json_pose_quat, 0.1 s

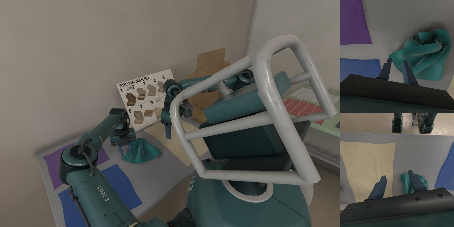R 408 -137 159, 0 0 -100, -25 97 0, 59. L 562 33 40, 0 0 -100, -32 -95 0, 30. Base. Camera -46 271 624, 65 -56 -52, -66 -75 -2
{"right": {"position": [0.408, -0.137, 0.159], "rotation": [0.002, 0.126, -0.992, 0.000], "gripper": 0.059}, "left": {"position": [0.562, 0.033, 0.040], "rotation": [0.000, 0.986, -0.165, -0.002], "gripper": 0.030}, "base": [0.000, 0.000, 0.000]}

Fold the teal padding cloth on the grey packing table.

{"left": {"position": [0.562, 0.033, 0.038]}}
